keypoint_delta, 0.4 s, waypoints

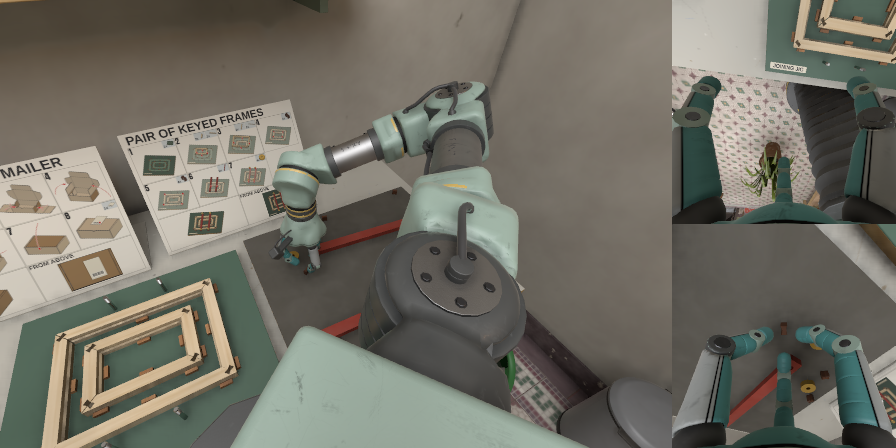R -67 567 459, 0 100 0, -50 0 87, 31, tips 0 -23 147, 21 12 146, -20 12 146. L -417 341 13, 0 100 0, 42 0 91, 142, tips 0 82 147, 71 -41 147, -71 -41 147. Base. Head -65 44. Camera 620, 0 70 71, 100 0 0

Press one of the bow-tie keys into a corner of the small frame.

R501524502487500524514500475t500509496i490494495m510494495 L500500500 B500500500
